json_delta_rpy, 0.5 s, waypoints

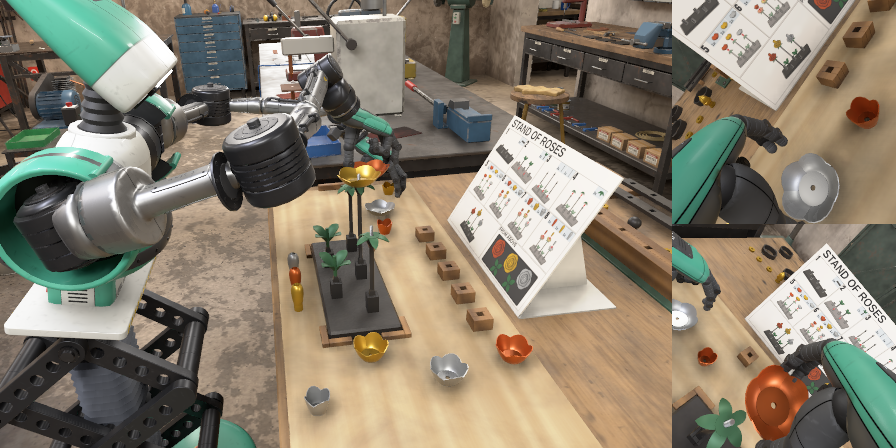R 534 103 230, 1 0 -100, 94 34 1, 70, tips 15 5 125, 24 91 126, 5 88 125, -10 41 59, -21 40 54. L 601 346 76, 0 0 -100, -90 43 0, 86, tips 15 3 124, 24 -97 125, 7 -98 125, -10 -41 66, -22 -39 60. Base. Camera 360 -895 598, 9 89 -44, 99 -12 -4

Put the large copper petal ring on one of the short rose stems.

{"right": {"position": {"x": -36.2, "y": 15.5, "z": -1.9}, "rotation": {"roll": 1.7, "pitch": 0.4, "yaw": 2.4}, "grip": 0.57, "thumb": {"thumb_x": 0.2, "thumb_y": 6.0, "thumb_z": 0.2}, "index": {"index_x": -0.8, "index_y": -5.0, "index_z": -0.2}, "middle": {"middle_x": 0.0, "middle_y": -1.3, "middle_z": -0.1}, "ring": {"ring_x": -0.1, "ring_y": 0.0, "ring_z": -0.3}, "little": {"little_x": -0.2, "little_y": 0.0, "little_z": 0.9}}, "left": {"position": {"x": -0.3, "y": -0.1, "z": 0.2}, "thumb": {"thumb_x": -0.1, "thumb_y": 0.7, "thumb_z": -0.1}, "index": {"index_x": 0.0, "index_y": -0.2, "index_z": 0.0}, "middle": {"middle_x": 0.0, "middle_y": 0.2, "middle_z": 0.0}, "ring": {"ring_x": 0.0, "ring_y": 0.0, "ring_z": -0.5}, "little": {"little_x": 0.2, "little_y": 0.0, "little_z": 0.0}}, "base": {"forward": -0.1, "left": 0.0, "turn_left": 0.0}}
